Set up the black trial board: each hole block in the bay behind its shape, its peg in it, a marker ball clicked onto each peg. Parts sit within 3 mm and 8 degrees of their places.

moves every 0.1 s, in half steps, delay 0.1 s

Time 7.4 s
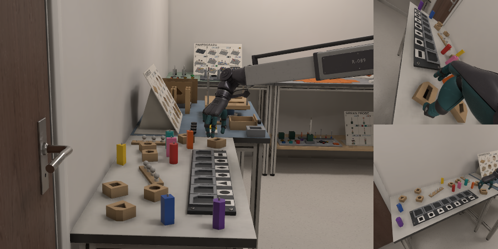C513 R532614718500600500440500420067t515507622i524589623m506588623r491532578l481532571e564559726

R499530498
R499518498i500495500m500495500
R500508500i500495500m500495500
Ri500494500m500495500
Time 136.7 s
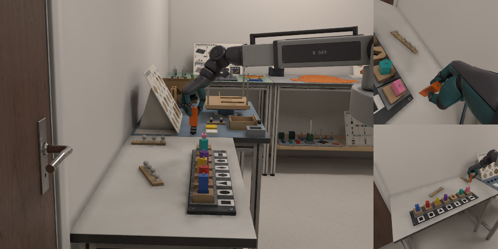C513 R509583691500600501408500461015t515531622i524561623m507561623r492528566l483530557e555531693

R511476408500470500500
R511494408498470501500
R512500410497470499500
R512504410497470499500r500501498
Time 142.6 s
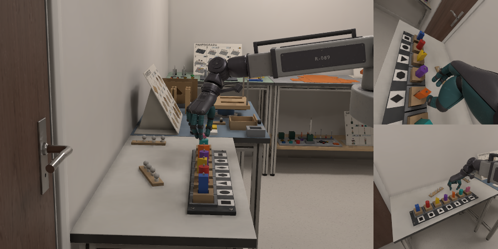C513 R516594641500600500442500419039t515517624i522581623m506561618r492531578l482532570e553540661

Rt501478498i495518496m501483477
Rm501493485
Rm501497493
hold
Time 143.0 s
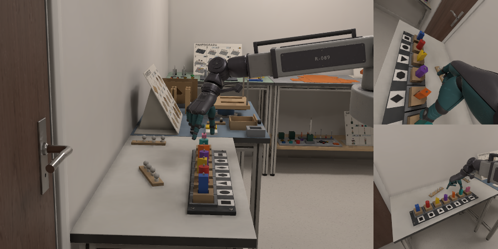C513 R516594641500600500442500419065t515491622i516603619m506538590r492531578l482532570e553540661

R497500504t499501500i499499501m500499498
R491500518500502500500t499505500i499495502
R482500537500506500500t500509500i500492502
R470500567500510500500t500511500i500491503
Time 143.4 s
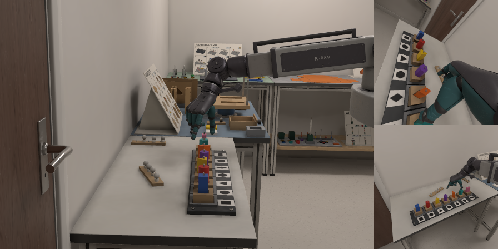C513 R515594644500600500441500419060t515493622i515600620m506536587r492531578l482532570e551540664

R459500595500514500500t500511500i500490502
R453502611500518500500t500510500
R452502616500520500500t500511500i500492501
R450500617500520500500t500509500i500492501
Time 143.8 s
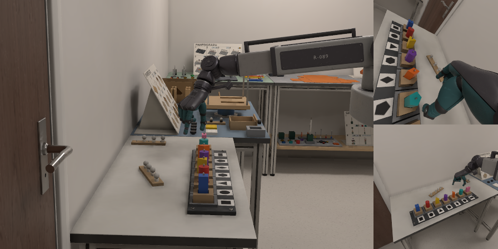C513 R506594665500600499432500427041t515506622i515589622m506536587r492531578l482532570e544541682

R450500617502518499500t500507500i500490501
R450500617503518501500t500505500i499489501
R448500618503520501500t500504500i499489500
R450500617501520502500t500505500i500492500
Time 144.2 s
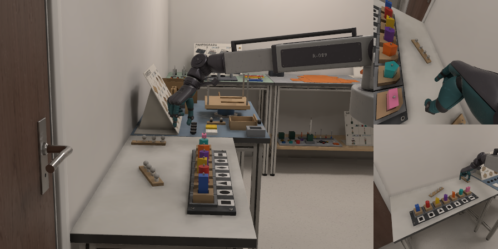C513 R495594690500600499422500437026t515515622i515577623m506536587r492531578l482532570e535541702

R449504615500520500500t500506500i500494500
R452514612502520499500t500507500i500497500
R454528604503518501500t500497500i500497500
R466542578503512501500t501503498i501493499m500500499r500500498l500500499
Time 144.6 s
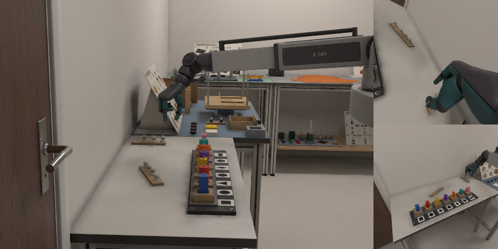C513 R484596715501600499414500449016t515522622i515570623m506536587r492531578l482532570e526544722

R479548550503508501500t500504500i500501500m500501500r499500500l500500501
R488538521i500502500m500500501l500500501
R497526504m500500501
R500514500t500501500
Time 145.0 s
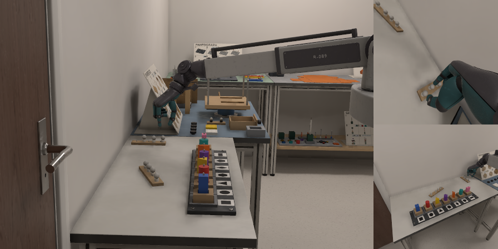C513 R480605725500600500411500453013t515525622i515569623m506537587r491531578l482532571e524551727

R500506500
hold
hold
R496514502
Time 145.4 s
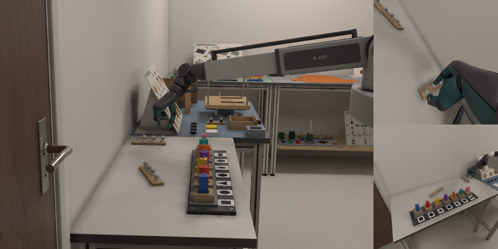C513 R481606725500600500411500454012t515525622i515569623m506537587r491531579l481532571e524552727

R493528503
R495538503
R496540502t500502500
R498532501t500506500i500497500
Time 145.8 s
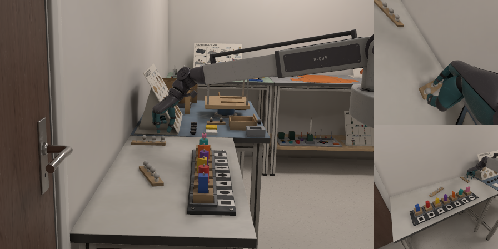C513 R480613725500600500411500453012t515526622i515569623m506537587r491531579l481532571e523559728

R500522500
R499512498t500505500i500496500
R499506498t500505500i501496500
R500502500t500505500i501495499
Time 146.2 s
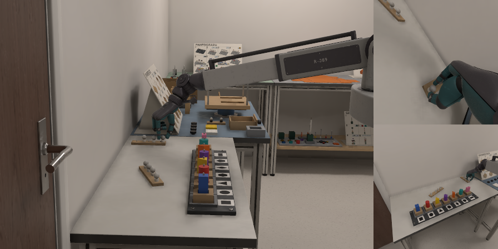C513 R479617725500600500411500454004t515532622i515565623m506536587r491531579l481532571e523562728

Rt500505500i501495499
Rt500502499i500498500
Rt500506497i500494499m500499497r500500497l501500498
Rt501509496i501491498m500498496r501499496l502499496
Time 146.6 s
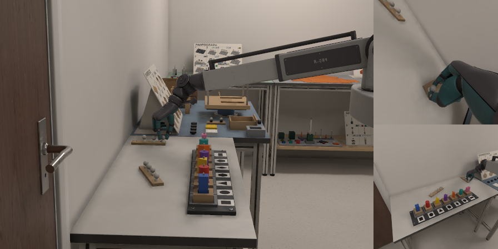C513 R480617725500600500411500454002t515533623i516564622m506536587r491531579l481532571e523562728

Rm500498496r501499496
Rt501509497i502490498m500498496r500499496l502500496
Ri501491498m500498496r500499496l502500496
R499496498m500498496r500499496l501499496
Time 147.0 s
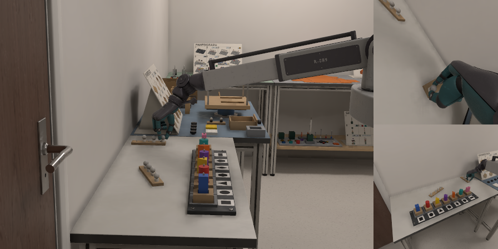C513 R480617725500600500411500454000t515534622i516562622m506534581r492530574l483531565e523562728

R499482498m501499496r500499496l501499496
R501460497m501499496r500499496l500499496
R508428485m500499496r500499496
R518404467m500499496r500499496l500500498
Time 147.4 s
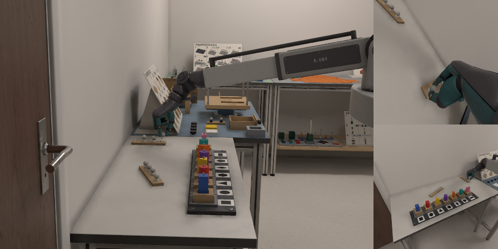C513 R480610725500600500411500454000t515534622i516562622m507532577r492529570l484530560e524554726

R535408439m500499496r500499496l501501498
R550428414
R558458399m500500497r500500497l500501499
R563486395497500499500
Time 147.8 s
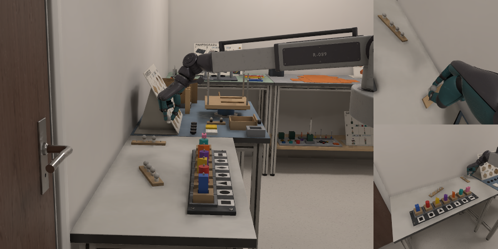C513 R491592707500600501411500454000t515534622i516562622m507531572r492528566l484531557e535540710

R562498393
R562500393m500501498r500501498
R562502393
R561502395
